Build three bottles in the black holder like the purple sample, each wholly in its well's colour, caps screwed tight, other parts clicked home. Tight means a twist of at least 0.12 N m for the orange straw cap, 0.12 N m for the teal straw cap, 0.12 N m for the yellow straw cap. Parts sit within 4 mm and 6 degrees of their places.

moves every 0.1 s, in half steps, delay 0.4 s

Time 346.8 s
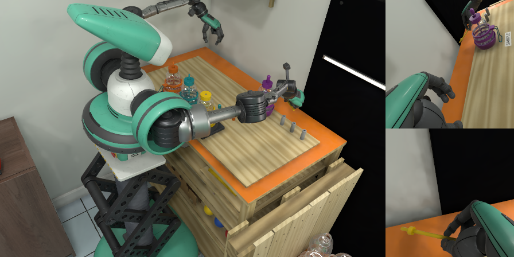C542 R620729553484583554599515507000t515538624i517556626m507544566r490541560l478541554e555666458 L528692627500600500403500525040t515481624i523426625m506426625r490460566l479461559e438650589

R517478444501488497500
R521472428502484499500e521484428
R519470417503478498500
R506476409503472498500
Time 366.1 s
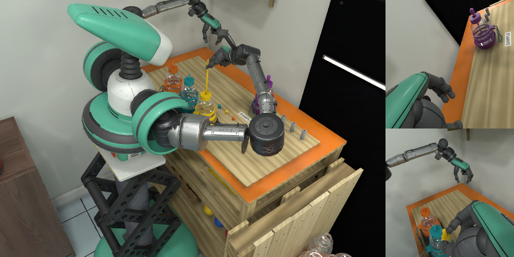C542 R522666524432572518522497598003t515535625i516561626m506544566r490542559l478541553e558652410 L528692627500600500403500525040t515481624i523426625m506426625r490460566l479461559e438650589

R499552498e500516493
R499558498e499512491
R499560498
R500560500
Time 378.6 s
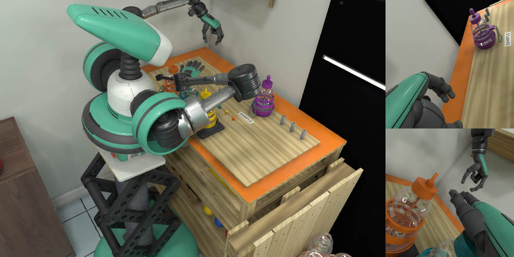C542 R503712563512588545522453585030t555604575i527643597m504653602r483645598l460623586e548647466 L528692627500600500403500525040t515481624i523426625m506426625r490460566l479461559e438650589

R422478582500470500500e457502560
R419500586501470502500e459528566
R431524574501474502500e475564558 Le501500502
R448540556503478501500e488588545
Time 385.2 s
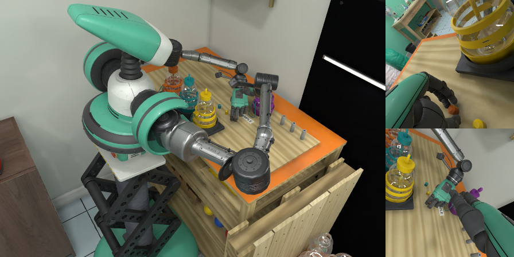C542 R562691487500600500508500600030t555604575i527643597m504653602r483645598l460623586e544659382 L555743539500600500508500600016t515470624i523439625m506438625r490460566l479461559e480675564

Lt500493498i499502499m500503499r500500499
Lt501487496i499503498m500505498r500500497l500500498
Lt501489497m500504498
Lt501491498r500500497l501500497
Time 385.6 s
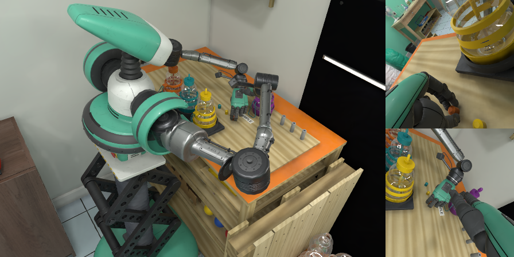C542 R562691487500600500508500600030t555604575i527643597m504653602r483645598l460623586e544659382 L555742539500600500508500600010t515468625i524444626m506442626r490460566l479461559e480675564

Lm499505498r500500497
Lr500500497l501499497
L500490500t501490497i499505498r500500497
L500472500m500505498r500500497l500500498
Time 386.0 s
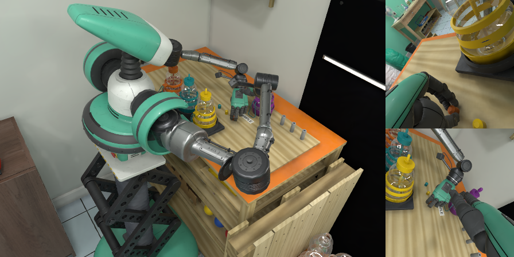C542 R562691487500600500508500600030t555604575i527643597m504653602r483645598l460623586e544659382 L555743539500600500508500600008t515467624i524444625m507442625r490460565l479461558e480675564

L497450502r500499497l500500498
L493428504500498500500l500500498e489458521
L485412510500496500500l500499498e477448531
L472402515501496502500t500490497r499499499e461446539
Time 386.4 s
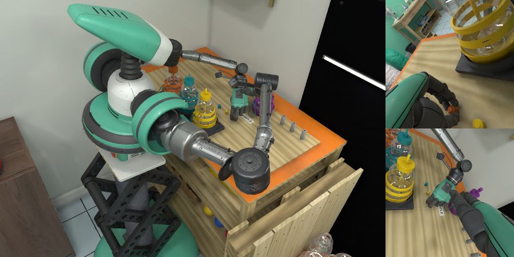C542 R562691487500600500508500600030t555604575i527643597m504653602r483645598l460623586e544659382 L555742539500600500508500600008t515467624i524445625m506443625r490460560l479460555e480675564

L454406524501494502500t500489497m500506498l500499499e448450549
L438416532t501488496i499505498m500507497r500499499l500499499e431454555
L424430541498494501500r500499499e420462557
L416440546498494501500r500499499e414470554
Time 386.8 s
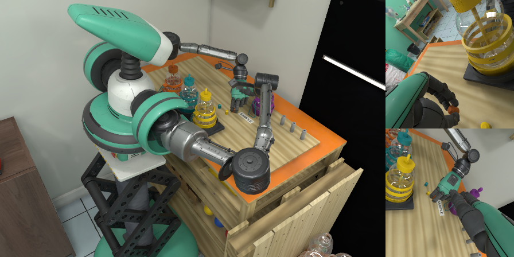C542 R562691487500600500508500600030t555604575i527643597m504653602r483645598l460623586e544659382 L553729540500600500506500600008t515466624i524445625m506442625r490459558l479460552e478667568

L413446550r500498499e409478548
L412452548498496501500e411480539
L412448548498494501500
L412450548499494503500
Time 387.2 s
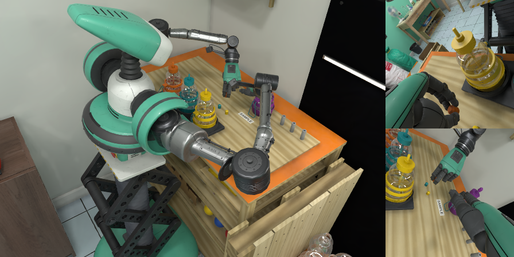C542 R562691487500600500508500600030t555604575i527643597m504653602r483645598l460623586e544659382 L542712546500600501503499600007t515466624i524445625m506442626r490458556l478459551e465658579

L410450549501496502500
L412450548501496502500
L410450549499494503500e414492507
L412450548499494503500e417496503
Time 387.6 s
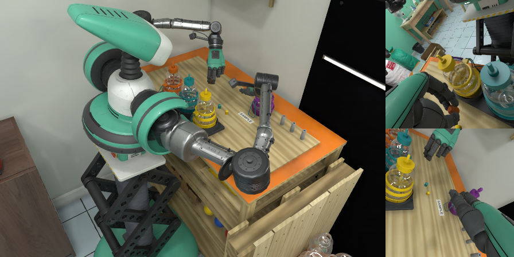C542 R562691487500600500508500600030t555604575i527643597m504653602r483645598l460623586e544659382 L524701556501600500499500600007t515466624i524445625m506442626r490457556l478459551e446653588

L412450551e419502499
L410454549500496500500e423502494
L414470547498496501500
L423496543499496503500
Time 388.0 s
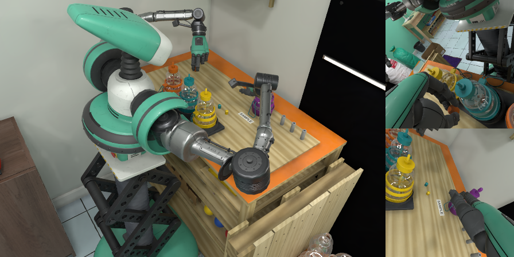C542 R562691487500600500508500600030t555604575i527643597m504653602r483645598l460623586e544659382 L506691565500600500495500600007t516466624i524445625m506442626r490457556l478459551e427652591

L445516532
L471528518501498502500
L492524505
L500512500
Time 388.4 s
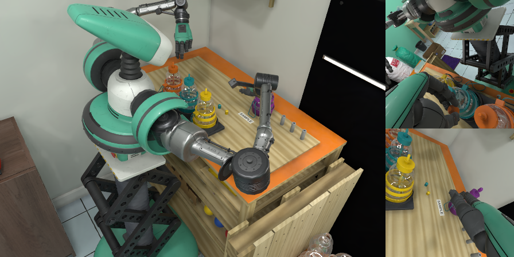C542 R562691487500600500508500600030t555604575i527643597m504653602r483645598l460623586e544659382 L490683573501600500492500600007t516466624i524445625m506442626r490457556l478459551e411653590

hold
hold
hold
L500502500
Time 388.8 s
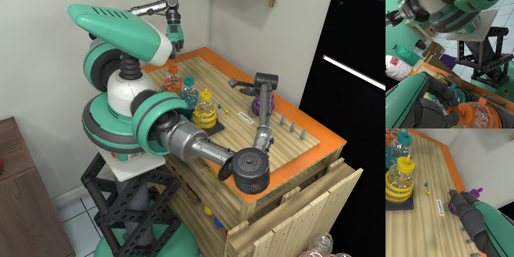C542 R562691487500600500508500600030t555604575i527643597m504653602r483645598l460623586e544659382 L481686579500600500490500600007t516466624i524445625m506442626r490457556l478459551e404656589

L503506498
L504510495
L503510493t500489497
L504510495
L505510497
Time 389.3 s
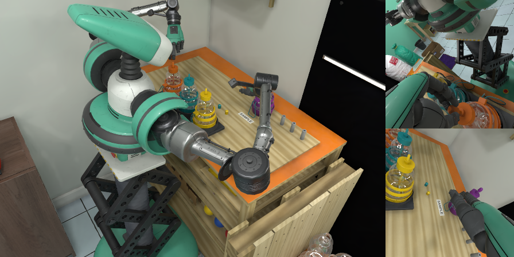C542 R562691487500600500508500600030t555604575i527643597m504653602r483645598l460623586e544659382 L481687579500600500490500600007t516466624i524445625m506442626r490457556l478459551e404656589

L503512498
L501512497
L499512498
L498510501
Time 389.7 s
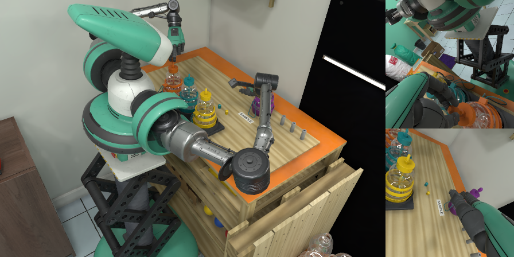C542 R562691487500600500508500600030t555604575i527643597m504653602r483645598l460623586e544659382 L482689578500600500490500600007t515466624i524445625m506443625r490457556l478459551e404656589

L498510501
hold
L500504500
hold
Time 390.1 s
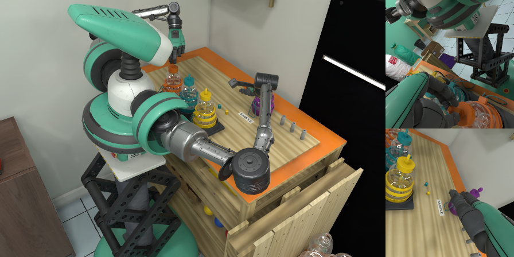C542 R562691487500600500508500600030t555604575i527643597m504653602r483645598l460623586e544659382 L482692577500600500490500600007t515466624i524445625m506443625r490457556l478459551e404657589

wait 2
Lt500494498i499502499m500504498
L500500500t500499500i500500501m500501500
Lt500501500i500499500m500499500
Lt500501500i500498500m500498500
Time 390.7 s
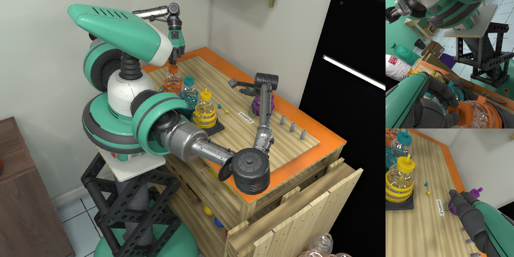C542 R562691487500600500508500600030t555604575i527643597m504653602r483645598l460623586e544659382 L482693578500600500490500600007t515466624i524446625m506443625r490457556l478459551e404657589

Lt500502500i500497500m500498500
L500498500t500502500i500497500m500497500
L500484500t500508500i500489500m500491500r500502504l500500502
L502468499t500512500i500485500m500486500r500501503l500501503
L510452496500498500500t500509500i500487500r500502507l501502506
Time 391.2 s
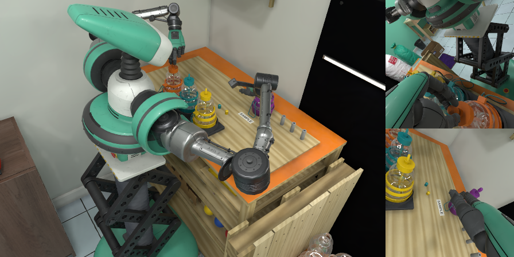C542 R562691487500600500508500600030t555604575i527643597m504653602r483645598l460623586e544659382 L482693578500600500490500600010t515468625i524444625m506441625r490457556l478459551e404657589

L524448492500494500500r500501504l500501503
L551478484500490500500i500497500r499500504e539480506
L578518477500488500500t500501500r500500502l500500502e555484508
L590550474500486500500r500500502e562492508
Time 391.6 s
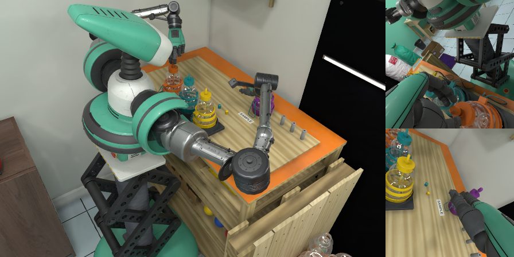C542 R562691487500600500508500600030t555604575i527643597m504653602r483645598l460623586e544659382 L482690578500600500490500600028t515476625i524433625m506432625r490458558l478459552e404657589

L588564475500486500500r500500502e561502507
L586568475500486500500r500501501l500500502e560504505
L583570474499486498500r500501501
L583568474501486497500l501500501
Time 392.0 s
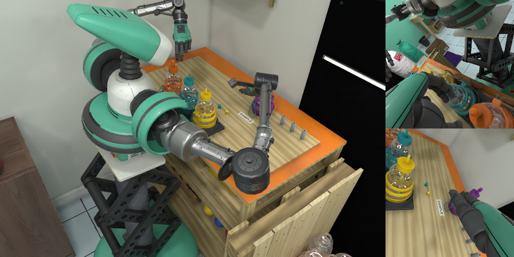C542 R562691487500600500508500600030t555604575i527643597m504653602r483645598l460623586e544659382 L489684575500600500486500599039t515480625i524426625m506426625r490459563l478460556e412653590

L584570476501486497500
L586570475501486497500
L584572476499486498500e569518490
L578576477499486498500e567520486
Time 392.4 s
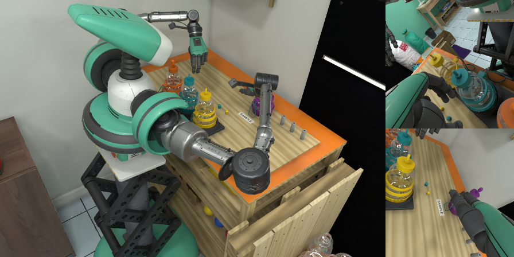C542 R562691487500600500508500600030t555604575i527643597m504653602r483645598l460623586e544659382 L509698570499600500475500597040t515481625i524426625m506426625r490460566l478460559e425654591

L570582480502486499500
L556582484502486499500
L537576488501490497500
L520560494501494497500
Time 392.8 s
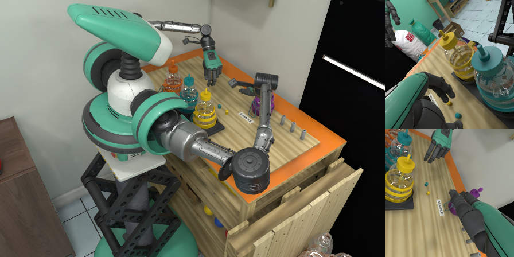C542 R562691487500600500508500600030t555604575i527643597m504653602r483645598l460623586e544659382 L524711565499600500467500594040t515481625i524426625m506426625r490460566l479460559e439658590

L506542498
L500522500
L500508500
hold
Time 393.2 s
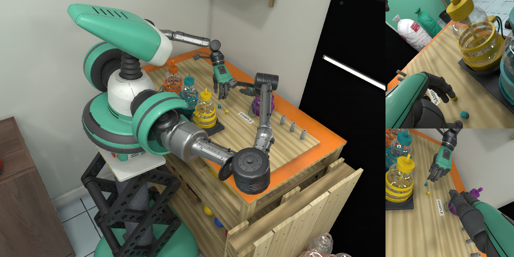C542 R562691487500600500508500600030t555604575i527643597m504653602r483645598l460623586e544659382 L538728561499600500458500591040t515481625i524426625m506426625r490460566l479460559e450664587

hold
hold
L500516500t500494500i500504501m500505500e502500499
L500530500
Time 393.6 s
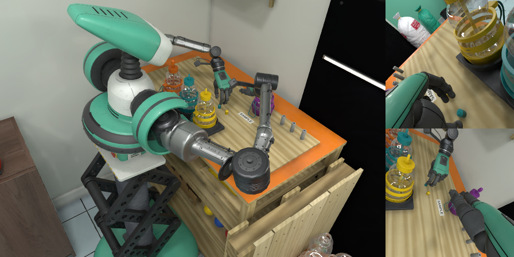C542 R562691487500600500508500600030t555604575i527643597m504653602r483645598l460623586e544659382 L539734561500600500457500590040t515481625i524426625m506426625r490460566l479460559e451667586

L500536500t500495500i500505500m500505500
L501532502t500495500i500507500m500505500
L500526500t500495500i500507500m500505500
L500518500t500495500i500506500m500505500
L500510500t500495500i500507500m500505500
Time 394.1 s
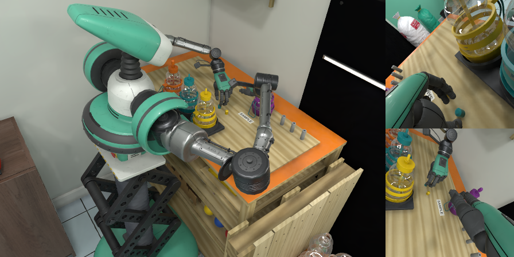C542 R562691487500600500508500600030t555604575i527643597m504653602r483645598l460623586e544659382 L539737561500600500457500590032t515476625i524429626m506430625r490460566l479460559e452667586

Lt500496500i500507500m500505500
Lt500495500i499507500m500505500
Lt499495500i499507500m500506500
Lt499500500i500504500m500506500
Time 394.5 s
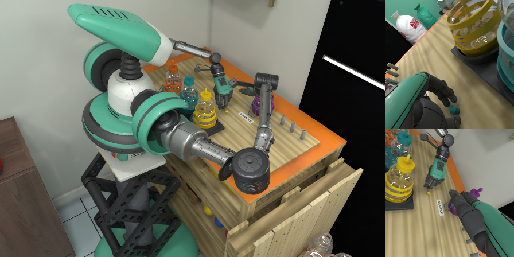C542 R562691487500600500508500600030t555604575i527643597m504653602r483645598l460623586e544659382 L539742561500600500457500590019t515471625i524437626m506436625r490460566l479460559e453670586

Lt500495498i499504498m500502498
Lt501489496i499504497m500502497r500500498l500500498
Lt502487496i499503498r500500497
Lt501490497m499503499r500500497l501500497
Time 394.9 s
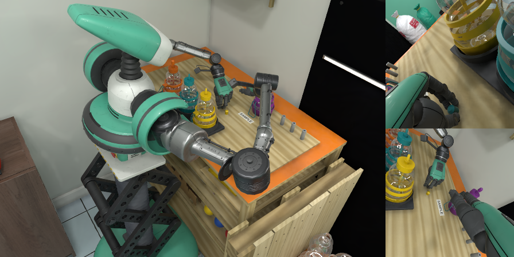C542 R562691487500600500508500600030t555604575i527643597m504653602r483645598l460623586e544659382 L539743561500600500457500590009t515467625i524444627m506441626r490460566l479460559e453670586

Li499505499m499504499r500500497
Li499506498m500505498r500500497l501500498
Lr500500497l500500498
Lt501491497r500500497l500500498
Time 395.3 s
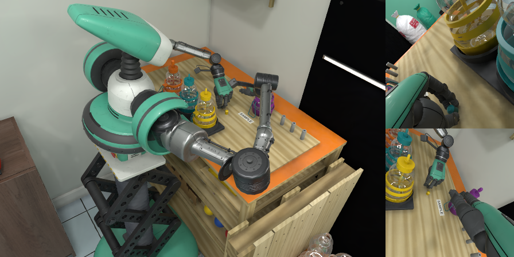C542 R562691487500600500508500600030t555604575i527643597m504653602r483645598l460623586e544659382 L539743561500600500457500590007t515465624i524445626m507441625r490460564l479460558e453670586

L497490499t501490497l500500498
L497474499r500499498l500499498
L497452499
L492432498e484466508
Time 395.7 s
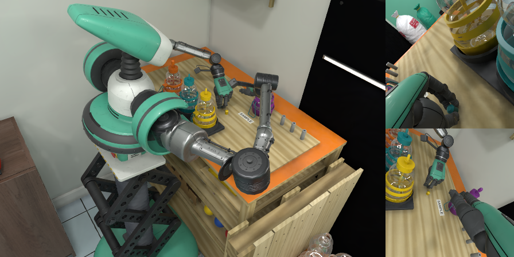C542 R562691487500600500508500600030t555604575i527643597m504653602r483645598l460623586e544659382 L539743561500600500457500590007t515465624i524445626m506442625r490460561l479460555e453670586

L479416497t502490497r499499499l500499499e470456512
L464408492e459454514
L453406489r500499499l500499499e447456514
L443408488t501488497i498506498m499505498r500499499e442460513
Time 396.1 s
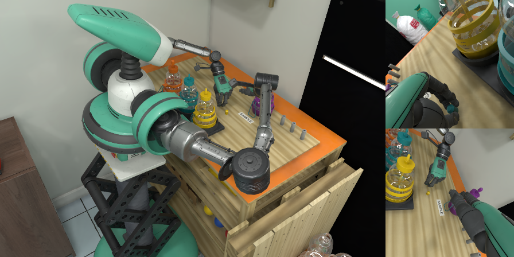C542 R562691487500600500508500600030t555604575i527643597m504653602r483645598l460623586e544659382 L539738561500600500457500590007t515465624i524445626m507442625r490459558l479459552e452668586

L438412487t501488496e438464511
L435414487r500499499
L437414486
L435416487
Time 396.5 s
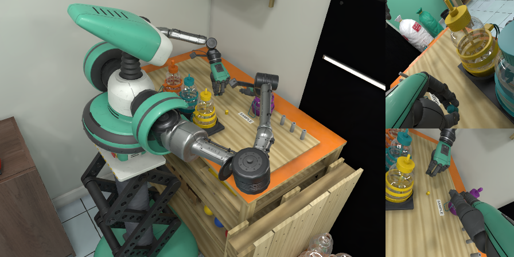C542 R562691487500600500508500600030t555604575i527643597m504653602r483645598l460623586e544659382 L533720560500600500457500590007t516465624i524445626m507442625r490459557l478458551e444659589

L435416487
L432416486e439480496
L434430485
L435452487
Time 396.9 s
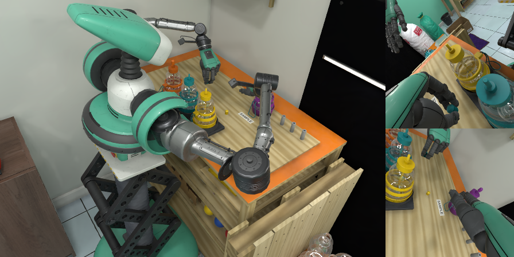C542 R562691487500600500508500600030t555604575i527643597m504653602r483645598l460623586e544659382 L521705558501600500457500590006t516465624i524445626m506442625r490458556l478458551e430653591

L450482489
L472510494
L492520498
L500514500
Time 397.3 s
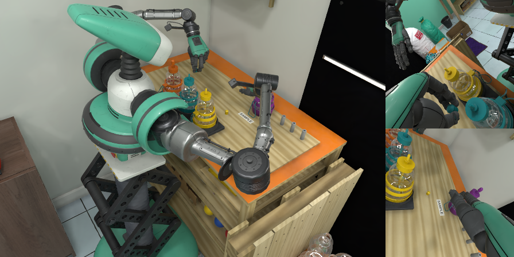C542 R562691487500600500508500600030t555604575i527643597m504653602r483645598l460623586e544659382 L506687554501600500457500590006t516465624i524445626m506442625r490457556l478458551e418650590

hold
hold
hold
L500502500
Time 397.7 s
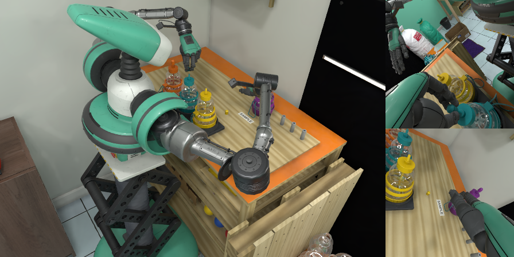C542 R562691487500600500508500600030t555604575i527643597m504653602r483645598l460623586e544659382 L500686553500600500457500590006t516465624i524445626m506442625r490457556l478458551e412652590

L503506501
L503510501
L504510500
L503510498t500489497i498508497
L505510497
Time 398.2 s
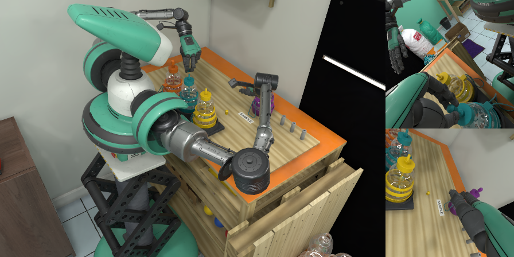C542 R562691487500600500508500600030t555604575i527643597m504653602r483645598l460623586e544659382 L500687553500600500457500590006t516465624i524445626m506442625r490457556l478458551e412652590

L503512498
L502512499
L498512501
L498510501
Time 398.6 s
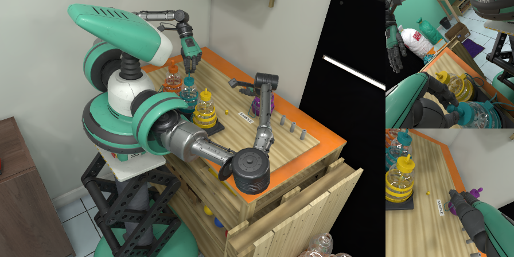C542 R562691487500600500508500600030t555604575i527643597m504653602r483645598l460623586e544659382 L501689553500600500457500590006t515465624i524445626m506442625r490457556l478458551e413652590

L498510501
hold
hold
hold
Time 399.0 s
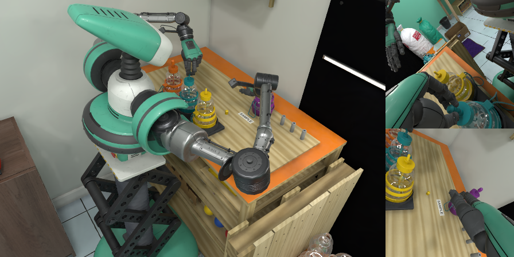C542 R562691487500600500508500600030t555604575i527643597m504653602r483645598l460623586e544659382 L501692552500600500457500590006t515465624i524445626m506442625r490457556l478458551e413653590

Lt501493498i499504499m500503499
L500498500t500499500i500501500m500501500
Lt500501500i500499500m500499500
Lt500501500i500499500m500498500
Lt500502500i500498500m500498500
L500496500t500502500i500497500m500497500
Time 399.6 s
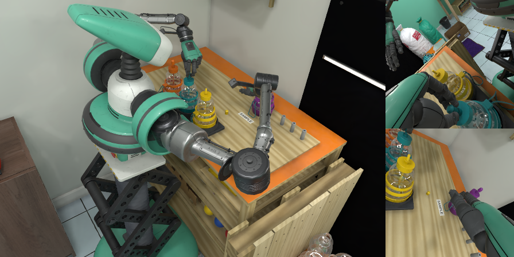C542 R562691487500600500508500600030t555604575i527643597m504653602r483645598l460623586e544659382 L501693552500600500457500590006t515465624i524445626m506442625r490457556l478458551e413654590

L499484498t500507500i500490500m500493500r500501502l500501502
L502468499500498500500t501511500i500485500m500488500r500501504l501502503
L511454498500494500500t501511500i500486500m500489500r500503505l501502506e508478497
L525452498500490500500r500501506l500501504
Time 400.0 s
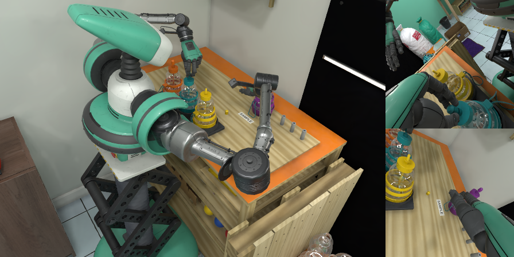C542 R562691487500600500508500600030t555604575i527643597m504653602r483645598l460623586e544659382 L501693552500600500457500590011t514467625i524443626m506439625r490457556l478458551e413653590

L550492497500484500500
L571540496500480500500r500499503l500500502
L578574496500476500500i500500499r500500502
L576582497500476500500r500500502
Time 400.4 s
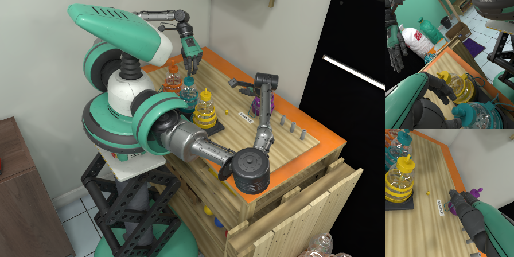C542 R562691487500600500508500600030t555604575i527643597m504653602r483645598l460623586e544659382 L502687552500600500455500590034t515478625i524429626m506428625r490459560l479460555e413652590

L572584495502476499500l500500501e552508500
L571586496501476497500e553506498
L571586496501474497500
L571586496499474498500
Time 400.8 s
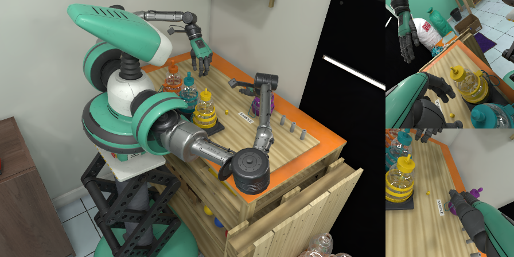C542 R562691486500600500508500600030t555604575i527643597m504653602r483645598l460623586e544659382 L514692552499600500444500583040t515481625i524426626m506426625r490459565l478460558e422650590

L572586495502476499500l501501501
L571586496502476499500
L561580495501478497500e557516485
L550570497501482497500
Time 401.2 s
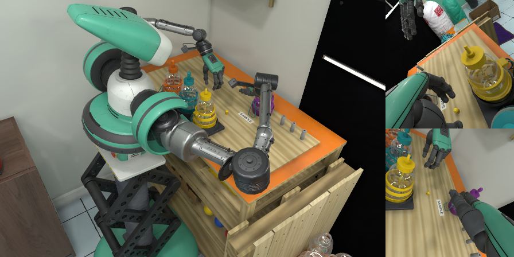C542 R562691487500600500508500600030t555604575i527643597m504653602r483645598l460623586e544659382 L528709551499600500431500572040t515481625i524426625m506426625r490459566l478460559e434652590

L532554499501490497500
L516540499
L506522501
hold
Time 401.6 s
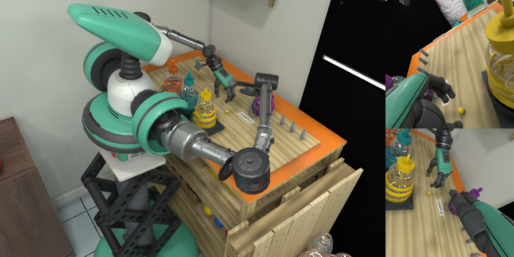C542 R562691487500600500508500600030t555604575i527643597m504653602r483645598l460623586e544659382 L542725550499600500420499560040t515481625i524426625m506426625r490460566l479461560e447656588

L500500500
hold
hold
L500514500t500494500i500504500m500505500
